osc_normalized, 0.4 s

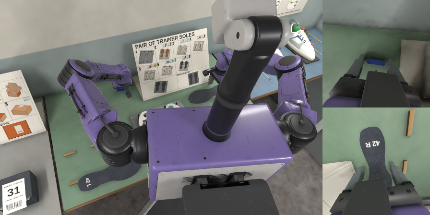R 599 -246 34, 1 0 -100, -93 -36 -1, 76. L 640 266 21, 43 6 -90, 18 -98 2, 68. Base. Camera -231 190 968, 60 -10 -79, -10 -99 5

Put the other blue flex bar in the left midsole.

[0.000, 0.000, 0.000, 0.000, 0.000, 0.000, -0.61, 0.001, -0.001, 0.128, 0.006, 0.012, -0.029, -0.44, 0.000, 0.000, 0.000]
